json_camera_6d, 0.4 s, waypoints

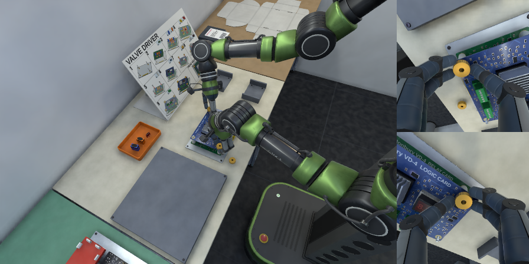R 48 -96 951, 5 58 81, -24 -78 58, 20, tips 0 -19 146, 12 17 147, -12 18 147. L 77 48 846, 4 59 81, -58 -64 50, 19, tips 0 18 145, 12 -17 146, -12 -18 147. Base. Camera 766, -5 -58 -81
{"right": {"position": [0.048, -0.096, 0.951], "rotation": [-0.971, 0.218, -0.102, -0.236, -0.782, 0.576], "gripper": 0.020, "thumb": [0.000, -0.019, 0.146], "index": [0.012, 0.017, 0.147], "middle": [-0.012, 0.018, 0.147]}, "left": {"position": [0.077, 0.048, 0.846], "rotation": [-0.811, 0.494, -0.314, -0.584, -0.642, 0.497], "gripper": 0.019, "thumb": [0.000, 0.018, 0.145], "index": [0.012, -0.017, 0.146], "middle": [-0.012, -0.018, 0.147]}, "base": [0.000, 0.000, 0.000]}

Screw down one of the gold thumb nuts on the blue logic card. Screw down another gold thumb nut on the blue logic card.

{"right": {"position": [0.048, -0.096, 0.952], "rotation": [-0.995, -0.045, 0.090, 0.089, -0.811, 0.578], "gripper": 0.001, "thumb": [0.000, -0.009, 0.142], "index": [0.012, 0.008, 0.144], "middle": [-0.012, 0.008, 0.144]}, "left": {"position": [0.078, 0.048, 0.846], "rotation": [-0.964, 0.236, -0.118, -0.260, -0.771, 0.582], "gripper": 0.002, "thumb": [0.000, 0.007, 0.141], "index": [0.012, -0.010, 0.144], "middle": [-0.012, -0.010, 0.144]}, "base": [0.000, 0.000, 0.000]}
